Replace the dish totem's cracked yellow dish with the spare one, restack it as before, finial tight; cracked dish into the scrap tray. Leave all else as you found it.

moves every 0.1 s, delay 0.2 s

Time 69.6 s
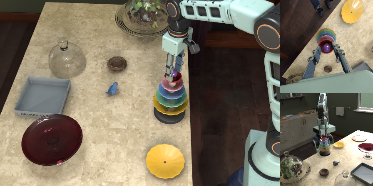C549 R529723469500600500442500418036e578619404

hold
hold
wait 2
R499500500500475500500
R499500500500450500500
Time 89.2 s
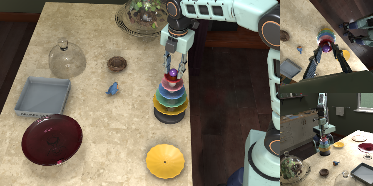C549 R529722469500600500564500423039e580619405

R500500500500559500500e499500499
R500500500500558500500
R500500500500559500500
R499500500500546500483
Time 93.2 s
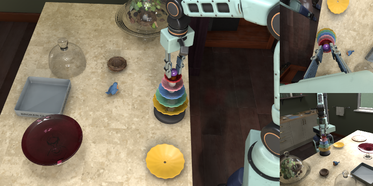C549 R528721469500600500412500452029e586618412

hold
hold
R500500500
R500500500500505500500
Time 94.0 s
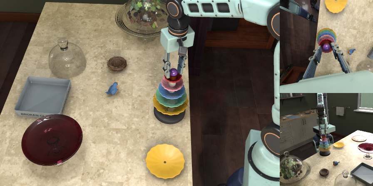C549 R529721469500600500403500477039e586618411

R499500500500559500500
R499500500500560500500
R500500500500559500500
R500500500500558500500
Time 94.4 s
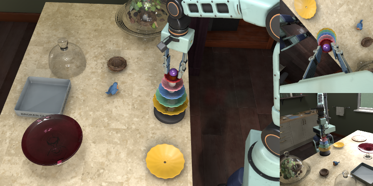C549 R528721469500600500428500570039e585618410

R500500500500559500500
R500500500500559500500
R500500500500559500500
R500500500500559500500
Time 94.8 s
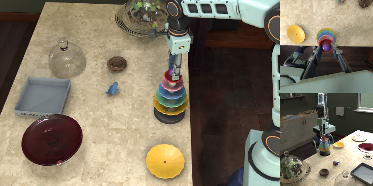C549 R529721469500600500498500600039e584618409

R500500500500559500500
R500500500500558500500
R500500500500559500500
R499500500500560500500
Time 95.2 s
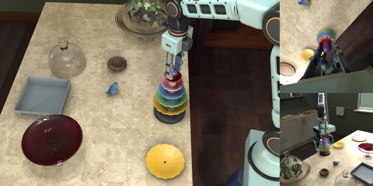C549 R529721469500600501577500564039e582618408

R499500500500559500500
R500500500500559500500
R501500500500559500500
R500500500500559501500
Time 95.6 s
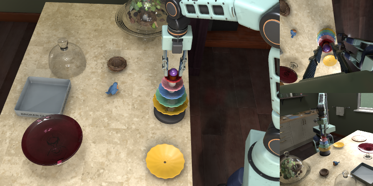C549 R528721469500600500598500480039e581619407

R500500500500559501500
R500500500500559500500
R500500500500558500500
R500500500500559500500
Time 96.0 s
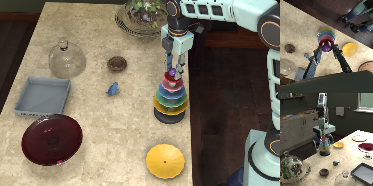C549 R528721469500600500545500411039e579619405

R500500500500559500500
R500500500500554500483
R500500500500534500500
R500500500500512500500
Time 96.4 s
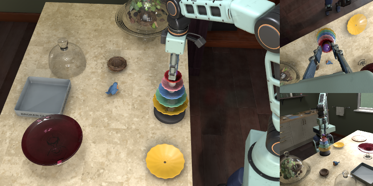C549 R528721469500600500459500409039e577619403

hold
hold
hold
R500500500500496500500
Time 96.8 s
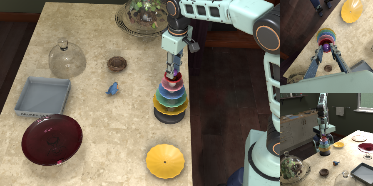C549 R528721469500600500442500419029e577619403

R500500500500478500500
R500500500500458500500
R500500500500448500500
R500500500500447500500
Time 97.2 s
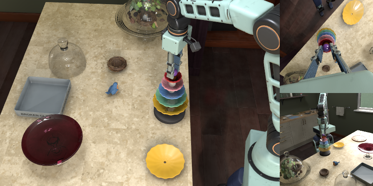C549 R528721469500600500462500407029e578619404

R500500500500448500500
R500500500500447500500
R500500501500448500500
R500500501500448500500
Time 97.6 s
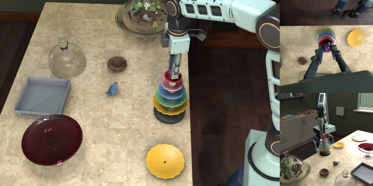C549 R528721469500600500549500413029e579619405

R500500501500447500500
R500500501500447500500
R500500501500448500500
R500500501500448500500
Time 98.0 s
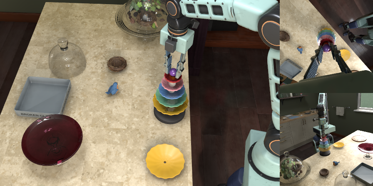C549 R528721469500600500594500465029e581619407

R499500501500447500500
R499500501500447500500
R500499500500447500500
R500498500500451501500
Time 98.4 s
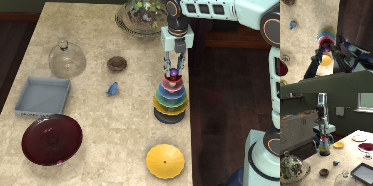C549 R528721469500600500590500543029e582619408

R499498500500470501500
R499499500500489500500
hold
hold
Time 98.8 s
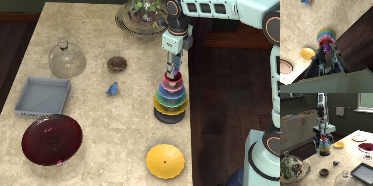C549 R528721469500600500552500585029e583618408

R500492501
R501485502501502501500
R503484508501503501500
R506488515500503500500
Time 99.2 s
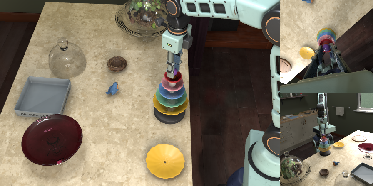C549 R528718469500600500552500585029e584618408

R509499525499503499500
R512510532500504500500
R514519538500505500500
R515525540500506500500
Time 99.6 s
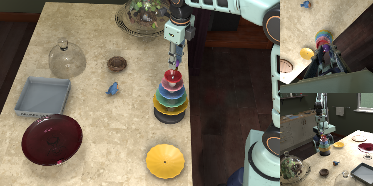C549 R531716477500600500556500583029e581620412

R513533537501506500500
R512538532501506500500
R510543524501506500500
R506547518501505500500
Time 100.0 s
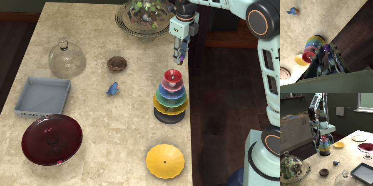C549 R538730495500600499564500576029e575626424

R504550511501505500500
R502551504501505500500
R501549501501505500500
R500545500501505501500
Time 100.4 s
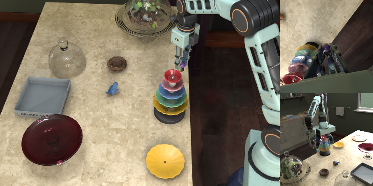C549 R540752501501600499570500571029e569634434

R500539499501504501500
R500530499500503500500
R500521499
R500514500
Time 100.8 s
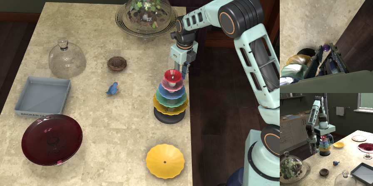C549 R540768501500600500574500567029e564641441

R500507500
hold
hold
R500501500500500500515
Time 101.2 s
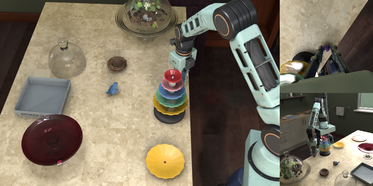C549 R540773501500600500575500566029e563643442

hold
hold
hold
R500494500
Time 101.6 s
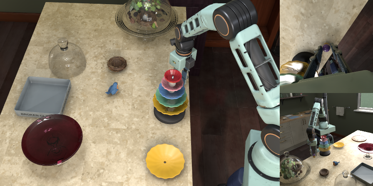C549 R540774501500600500575500566044e563643442

R500486500
R500473500
R500461500
R500453500
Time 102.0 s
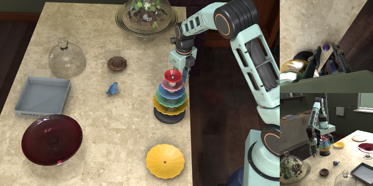C549 R540769501500600500575500566044e565640440

R499450500
R499448499500500500537
R499449496
R496451490
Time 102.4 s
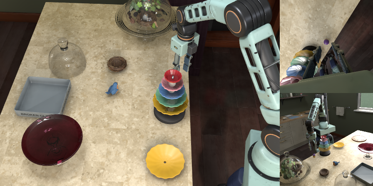C549 R540748501500600500575500566044e570631431

R493453482
R490459474
R488466466
R485475460
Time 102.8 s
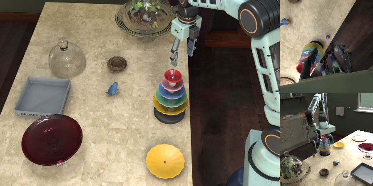C549 R538727495500600501575500566081e576624420

R484483457
R485491460
R488498467
R492504478
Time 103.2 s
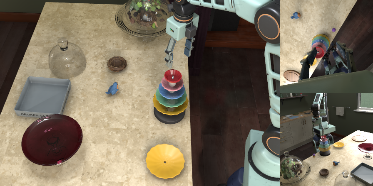C549 R532717477500600501575499566081e582619409

R496509489
R498509495
R499505498
hold
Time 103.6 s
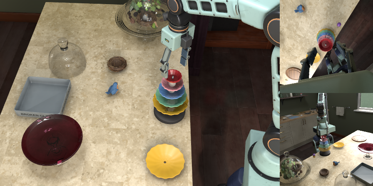C549 R529719469500600501575499566081e583618407

hold
hold
hold
R500508501
R500515501
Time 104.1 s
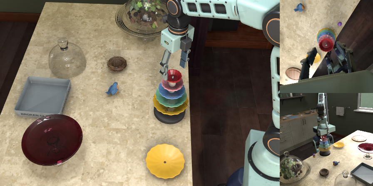C549 R529720469500600500575500566081e583618407

R500516500
R500513500
hold
R500502500
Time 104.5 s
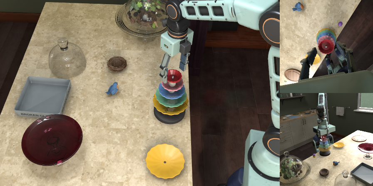C549 R529725469500600500575500566081e581619409

hold
R500500500500500500474
hold
hold
hold
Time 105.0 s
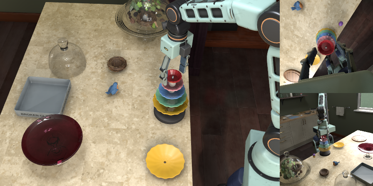C549 R529726469500600500575500566080e580619409

hold
hold
hold
hold
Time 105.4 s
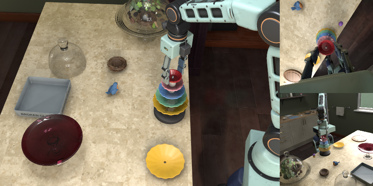C549 R529726469500600500575500566061e580619409

R500491500
R500482500
R499471499
R496466498
R490469496
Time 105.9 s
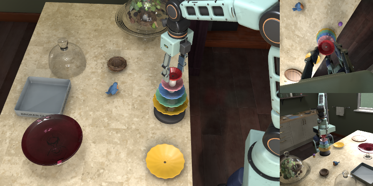C549 R529721469500600500575500566061e583618407

R485480493
R478497490
R472513488
R468528486
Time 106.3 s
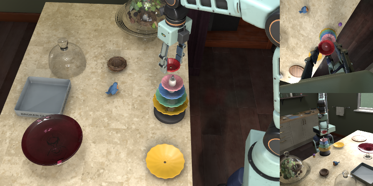C549 R524710467500600500575500566061e582618406

R466536486
R466540485
R466540484
R466540484
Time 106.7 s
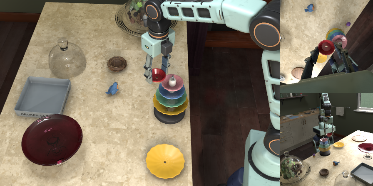C549 R510723460501600500575499566061e571622409

R466540485
R466540485
R466540485
R465540485
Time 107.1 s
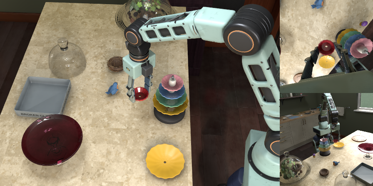C549 R495741453501600500575499566061e557630411

R465540485
R467539485
R471538486
R479535490
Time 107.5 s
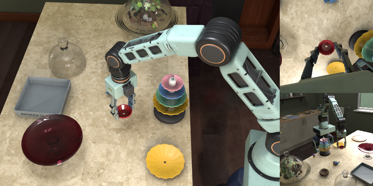C549 R479758446501600500575499566061e542642412

R488531495
R495523499
R499515500
R500507500
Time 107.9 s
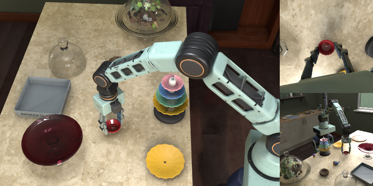C549 R471773443501600500575500566061e534652413

hold
hold
R501501500500500500516
hold
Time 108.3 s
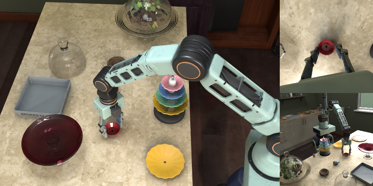C549 R471776443500600500575500566061e534652413

hold
hold
R500494500
R500484500
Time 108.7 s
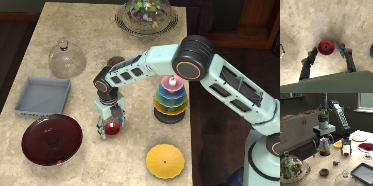C549 R471776443500600500575500566077e534652413

R502471501
R505458502
R512451505500500500467
R519450509
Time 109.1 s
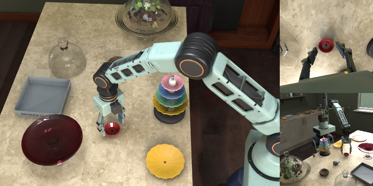C549 R472767443500600500575500566077e539646412

R526455513
R533460515
R538466517
R541469519
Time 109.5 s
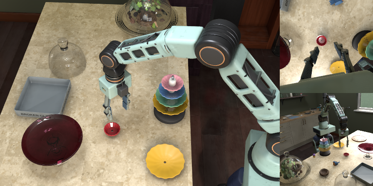C549 R481746447499600501575500566050e552633410

R542471520
R542472519
R542472519
R542472519
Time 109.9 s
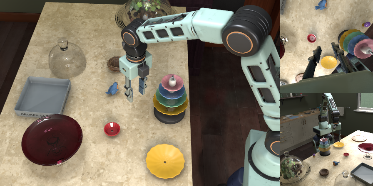C549 R500732456499600500575500566044e567624410

R541473519
R539474518
R534480516
R525490512
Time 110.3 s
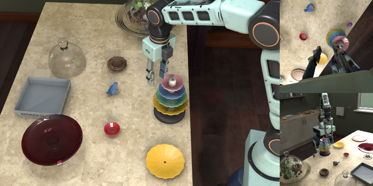C549 R520719465499600500575500566044e580619407

R516502508
R508511504
R503511501
R501505501
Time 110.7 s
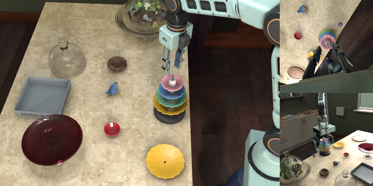C549 R528717469499600500575500566044e583618407

R500501500
hold
hold
R500508500
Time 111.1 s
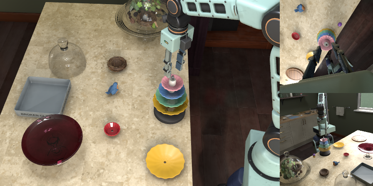C549 R528720469500600500575500566044e582618407

R500516500
R500522500
R500524500
R500521500
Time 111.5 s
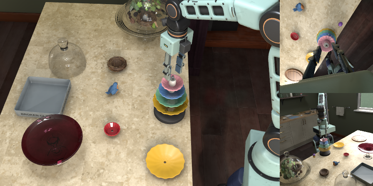C549 R528727469500600500575500566044e581619409

R500514500500500500500
R501507500
hold
R500499500
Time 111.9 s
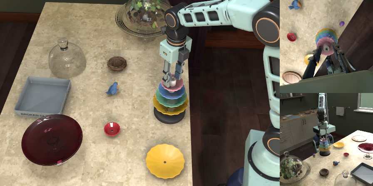C549 R528732469500600500575500566044e578620411

R500499500500500500476
hold
hold
hold
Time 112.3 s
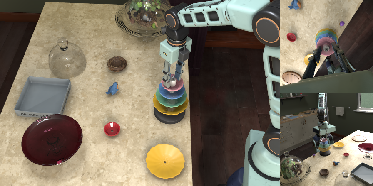C549 R528732469500600500575500566037e578620410

hold
hold
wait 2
R500492500
R500482500
